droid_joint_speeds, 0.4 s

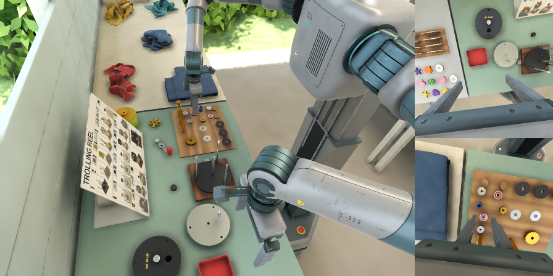R joints 78 52 -119 119 -118 61 -104, 446 -287 44, 0 0 -100, 0 100 0, 43. L joints 114 76 -123 124 89 -79 47, 452 431 266, 0 0 -100, 0 -100 0, 128. Torso joints 864. Base. Camera 626 639 874, -18 -65 -74, -97 23 3

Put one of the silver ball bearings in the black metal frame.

[-0.03, -0.01, 0.00, -0.04, -0.02, -0.03, -0.01, 0.67, 0.00, 0.00, 0.00, 0.00, 0.00, 0.00, 0.00, 0.00, 0.000, 0.000, 0.000, 0.000]
